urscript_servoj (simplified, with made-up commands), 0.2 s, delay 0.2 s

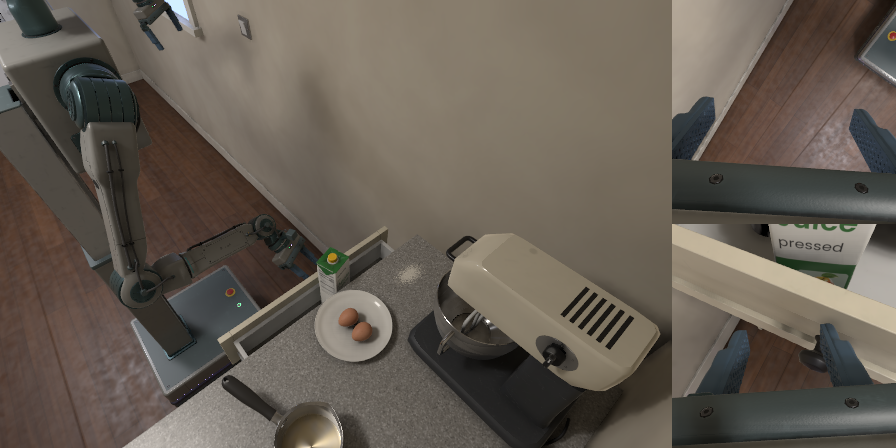R joints -24 19 106 -26 -66 -101, 360 -476 84, 36 -61 -71, -87 -50 -1, 57. L joints 2 110 133 -81 63 -19, 419 390 540, 26 -9 -96, -86 -47 -19, 110. Torso joints 929. Camera 13 -1095 1053, 40 55 -74, 78 -63 -4
right: servoj([-0.4131, 0.3383, 1.8424, -0.4600, -1.1517, -1.7684])
right: rq_move(123)
left: servoj([0.0357, 1.9243, 2.3275, -1.4077, 1.1011, -0.3253])
left: rq_move(0)
set_torso([0.929])

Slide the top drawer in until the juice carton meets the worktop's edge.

right: servoj([-0.4143, 0.3788, 1.8281, -0.4380, -1.1449, -1.7579])
right: rq_move(138)
left: servoj([0.0348, 1.9264, 2.3280, -1.4072, 1.0993, -0.3247])
